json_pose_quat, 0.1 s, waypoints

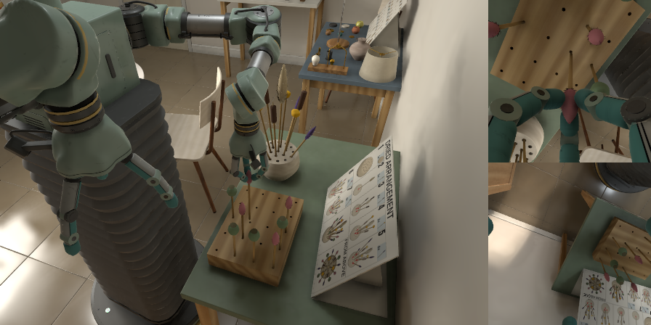R 431 -283 498, 0 0 -100, 0 100 0, 142, tips 0 -82 147, 71 41 147, -71 41 147. L 465 82 254, 0 1 -100, -37 -93 -1, 11, tips 0 14 146, 12 -7 146, -11 -7 146. Base. Camera 761 -485 862, -36 66 -66, 89 45 -4
{"right": {"position": [0.431, -0.283, 0.498], "rotation": [0.002, -0.001, -1.000, 0.000], "gripper": 0.142, "thumb": [0.000, -0.082, 0.147], "index": [0.071, 0.041, 0.147], "middle": [-0.071, 0.041, 0.147]}, "left": {"position": [0.465, 0.082, 0.254], "rotation": [0.003, -0.982, 0.189, 0.000], "gripper": 0.011, "thumb": [0.000, 0.014, 0.146], "index": [0.012, -0.007, 0.146], "middle": [-0.011, -0.007, 0.146]}, "base": [0.000, 0.000, 0.000]}

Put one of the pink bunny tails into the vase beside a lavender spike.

{"right": {"position": [0.432, -0.283, 0.497], "rotation": [0.001, -0.001, -1.000, 0.000]}, "left": {"position": [0.468, 0.083, 0.271], "rotation": [0.014, -0.990, 0.142, 0.012], "gripper": 0.000, "thumb": [0.000, 0.003, 0.141], "index": [-0.002, 0.001, 0.138], "middle": [0.002, 0.001, 0.138]}}
